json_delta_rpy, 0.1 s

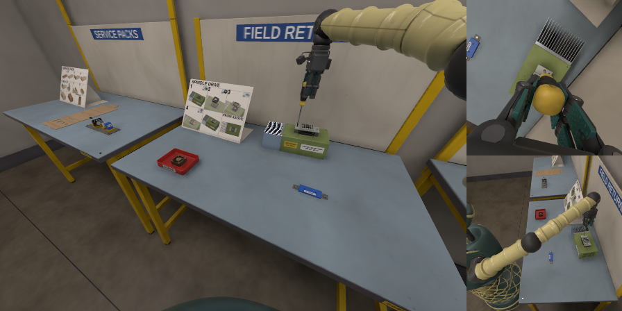R 936 -68 277, 0 1 -100, 99 17 0, 30. Base. Camera 133 25 476, 77 24 -59, 30 -95 0

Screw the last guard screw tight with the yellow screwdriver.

{"arm": {"position": {"x": -1.5, "y": 0.3, "z": 0.0}, "rotation": {"roll": -0.3, "pitch": 0.1, "yaw": -11.4}, "grip": 0.15}}
